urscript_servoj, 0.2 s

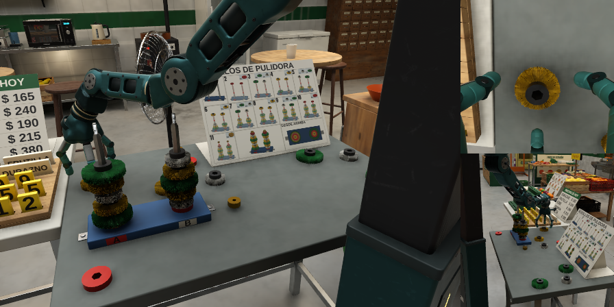R joints -18 39 49 23 -54 144, 610 205 46, 0 0 -100, -69 -72 0, 102, tips 0 -59 152, 51 30 152, -52 30 152. Torso joints 785. Base. Camera -216 447 452, 67 -61 -42, -67 -74 -2
servoj([-0.3076, 0.6862, 0.8617, 0.3929, -0.9479, 2.5106])
rq_move(79)
set_thumb([0.000, -0.059, 0.152])
set_index([0.051, 0.030, 0.152])
set_middle([-0.052, 0.030, 0.152])
set_torso([0.785])
set_base([0.000, 0.000, 0.0000])

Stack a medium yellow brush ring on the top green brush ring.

servoj([-0.3075, 0.7048, 0.7552, 0.4206, -0.8665, 2.4661])
rq_move(98)
set_thumb([0.000, -0.051, 0.152])
set_index([0.044, 0.026, 0.152])
set_middle([-0.045, 0.026, 0.152])
set_base([0.000, 0.000, 0.0001])
